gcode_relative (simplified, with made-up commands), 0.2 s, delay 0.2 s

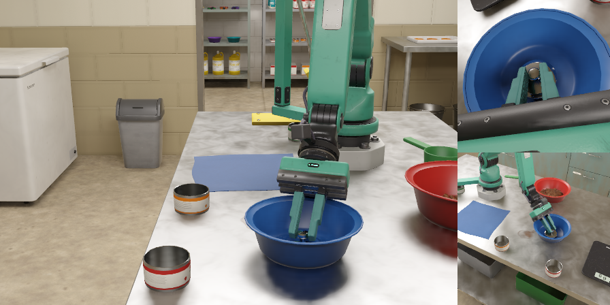R 429 224 33, 68 35 -64, 46 -89 0, 19. Camera 1061 731 413, -65 -70 -30, -73 68 -1

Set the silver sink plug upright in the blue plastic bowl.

G91 G1 X0.0 Y0.0 Z0.0 A0.0 B0.0 C0.0 S50.2
